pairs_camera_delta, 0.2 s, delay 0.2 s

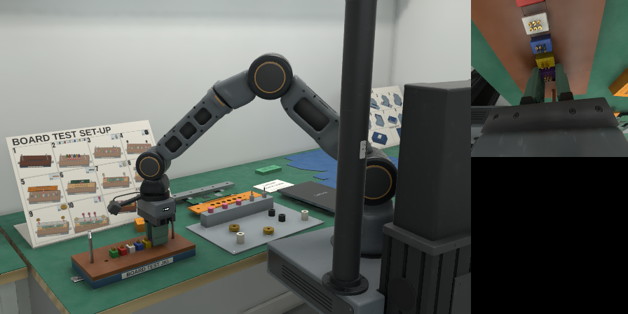R -192 196 1161, 0 97 24, -62 -19 76, 21. Base. Camera 1322, -1 -97 -25

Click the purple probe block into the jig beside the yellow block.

position x=+1 y=+11 z=+4 rotation rx=+0.0 ry=+0.1 rz=-0.2 grip=-11 | base forward=+0 left=+0 turn_left=+0.0
